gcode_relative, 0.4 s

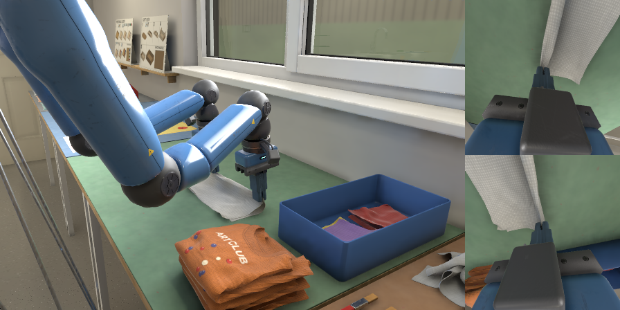R 548 -46 825, 10 -1 -100, 100 -1 10, 2. L 549 181 826, 10 0 -100, -100 0 -10, 2. Base. Camera 38 -713 1209, 52 80 -32, 84 -54 0

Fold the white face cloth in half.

T1 G91 G1 X24.5 Y0.1 Z-13.3 A0.1 B5.4 C0.0 S0.7
T2 G91 G1 X24.5 Y-0.4 Z-13.4 A-0.1 B5.5 C0.0 S0.9
